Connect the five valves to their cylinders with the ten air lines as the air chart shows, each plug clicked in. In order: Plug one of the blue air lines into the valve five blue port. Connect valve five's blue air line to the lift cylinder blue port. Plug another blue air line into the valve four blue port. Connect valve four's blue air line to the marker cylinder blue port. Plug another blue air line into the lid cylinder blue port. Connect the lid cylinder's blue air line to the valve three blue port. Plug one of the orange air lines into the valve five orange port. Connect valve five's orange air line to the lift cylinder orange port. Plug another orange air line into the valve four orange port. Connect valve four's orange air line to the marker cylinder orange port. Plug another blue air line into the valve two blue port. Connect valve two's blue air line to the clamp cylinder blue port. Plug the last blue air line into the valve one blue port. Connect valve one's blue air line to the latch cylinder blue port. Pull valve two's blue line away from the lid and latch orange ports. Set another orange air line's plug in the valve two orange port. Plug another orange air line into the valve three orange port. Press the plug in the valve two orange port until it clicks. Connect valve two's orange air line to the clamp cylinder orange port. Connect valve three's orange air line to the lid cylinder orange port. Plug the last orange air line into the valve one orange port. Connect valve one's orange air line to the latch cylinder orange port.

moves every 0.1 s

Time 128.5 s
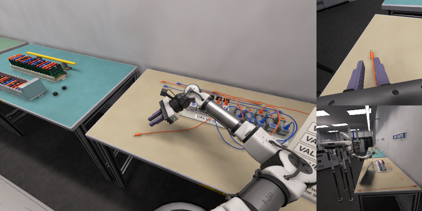C544 R490629354422561483480501598021e585596289

R480536498501501495500
R490520499
R496508499501500499500
hold
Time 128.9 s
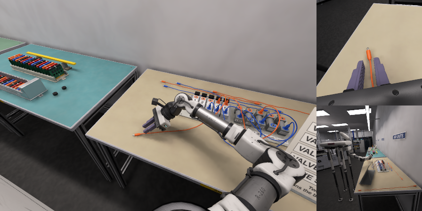C544 R484639354425564485481501598021e583599291

hold
hold
R489502498
R478506496
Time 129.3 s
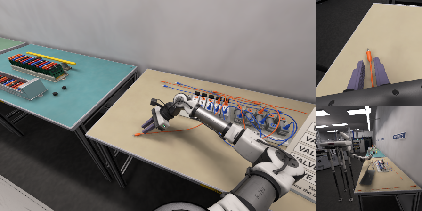C544 R482639354425565485480501598021e583599292

R475514495
R482520496
R490517498500499500500
R496510499
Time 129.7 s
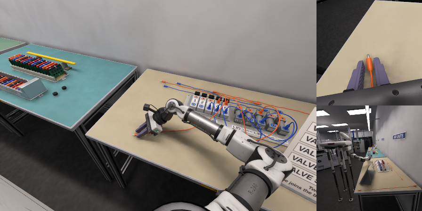C544 R475646352425565484480501598021e580602295

R499503500500500500500
hold
hold
R500501500500500500479
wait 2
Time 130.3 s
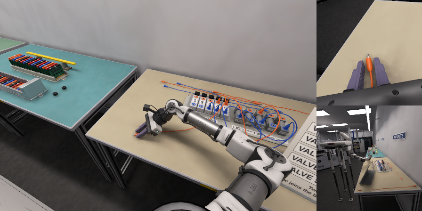C544 R475646352425564484480501598021e580602295

hold
hold
hold
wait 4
R501495500
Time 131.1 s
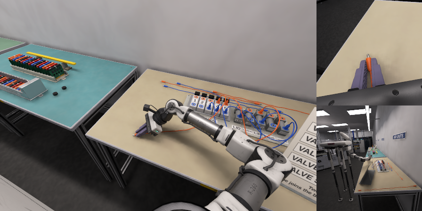C544 R475646352425564484480501598010e580602295

R502484500
R511470501500500498500
R524461501501500494500
R538459501502500490500
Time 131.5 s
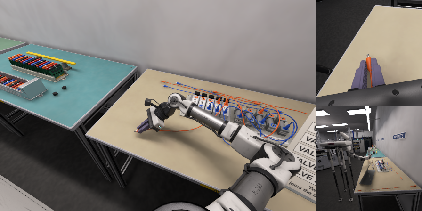C544 R480636352428567485480501598010e582595294

R547463501502500487500
R552468501502500487500
R555472502502500487500
R557476503502500487500
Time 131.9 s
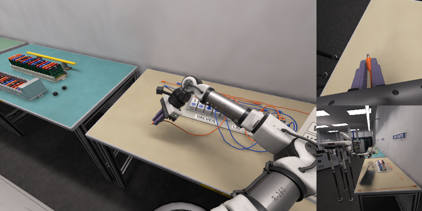C544 R500622353440579488481501598010e588580287

R558478503502501487500e508467481
R559481504502501488500e507470480
R559482504502502488500
R559484504502502488500
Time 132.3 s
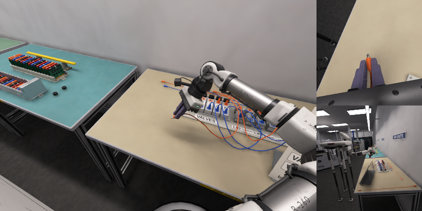C544 R523614354454588491483501598010e591568279

R560485504502503488500
R560486505502503488500
R560487505501503488500
R561489506501502488500
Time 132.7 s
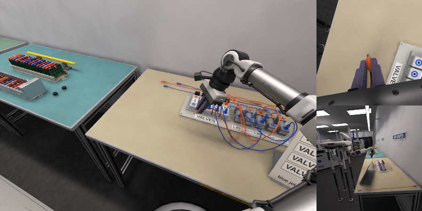C544 R548608356469595495487501599010e592560273

R561490506501502488500
R561491506502503487500
R561493506502503487500e497483495
R562494506501503487500e497486497
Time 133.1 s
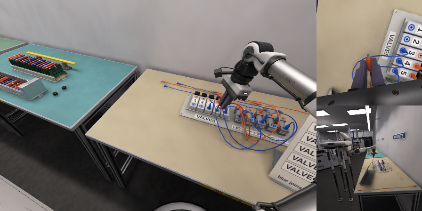C544 R572604358485599498491501600010e592555270

R562495506501503487500
R561497507501504486500
R561498508501504486500
R561499508501504485500
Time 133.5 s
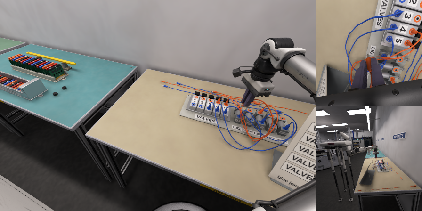C544 R597603361502600499496501600010e590552272

R561501508501503485500
R561503508501503485500
R561505509500504484500
R561508509500504483500
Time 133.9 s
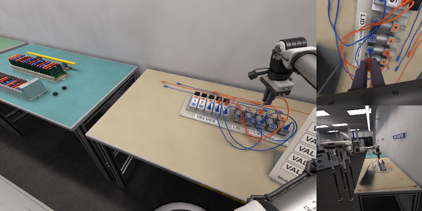C544 R621603364522598498501501600010e589552276

R560511510500504482500
R560516509500504481500
R558520510499505480500
R553528509499505479500
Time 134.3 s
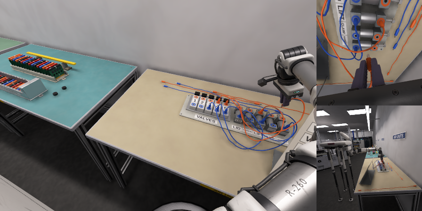C544 R646609367545589495508502600010e586557285

R544537509499505479500
R531541507499504483500
R516538505499503490500
R505527502500501496500
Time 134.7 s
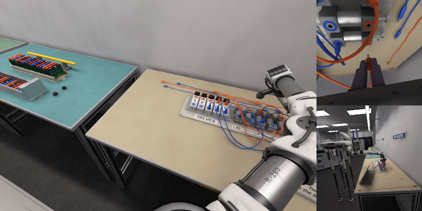C544 R659623369563577490515501599010e583567294

R500514501
hold
R499501501
hold
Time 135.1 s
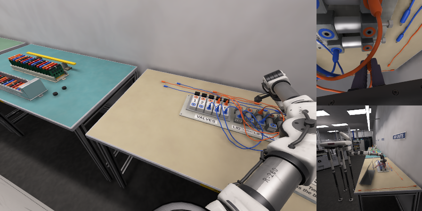C544 R659626369564576490514501599010e584569294

hold
hold
R500504500
R500509500
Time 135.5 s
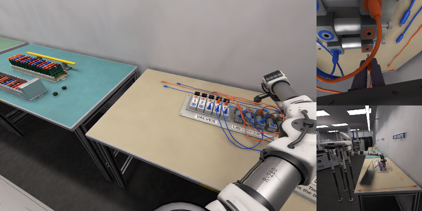C544 R659627369564576490514501599010e584569294

R500511500
R500509501
R500508500
R500509500
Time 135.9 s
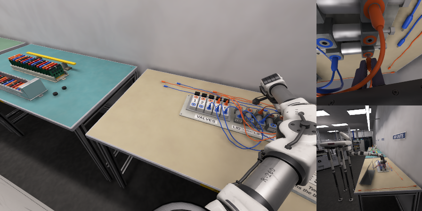C544 R659631369564576490514500599010e584571294

R500507500
R500506500
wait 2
R500507500
R500510500
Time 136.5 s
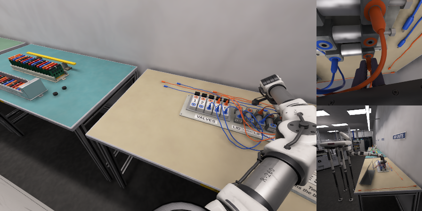C544 R659632370564576490514500599010e584572295

R500512500
R500513500
R500513500
hold
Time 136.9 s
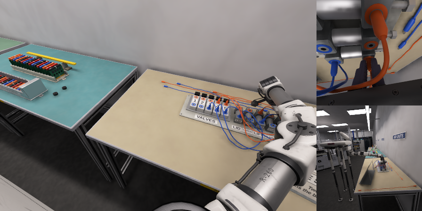C544 R659633370565575490514500599010e584572295

hold
R500508500
R500503500
R500499500
R500498500
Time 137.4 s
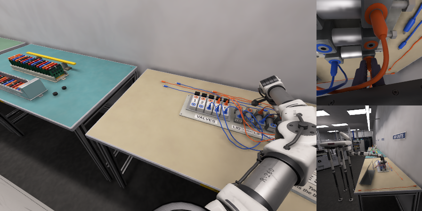C544 R659633369564576490514501599010e584572295

hold
hold
R500499500500500500511
hold
R500500500
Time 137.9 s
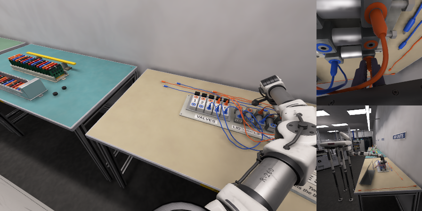C544 R659633369564577490514501599019e583572295

hold
hold
R499499500
R494488500
R487474500500500502500
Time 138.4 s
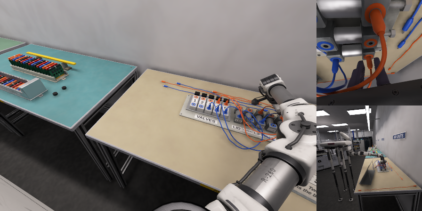C544 R658630369564577490514501599021e584571294

R479457498501500506500
R472447494502501510500
R467443486502504515500
R465447479503509518500
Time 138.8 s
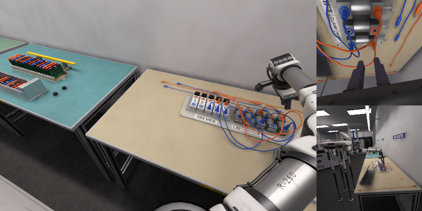C544 R646609366551586491517501598021e585558288

R471459475504522517500
R478472474505535514500
R484484476505543511500
R489491478504545508500
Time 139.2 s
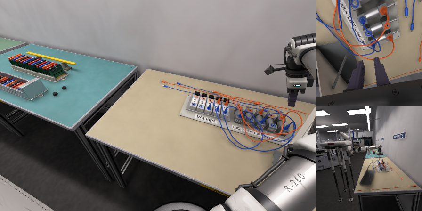C544 R638599357531593481554500584021e584552286

R494496479505545506500
R497500481506542506500
R499503485507535505500
R500504490506525504500
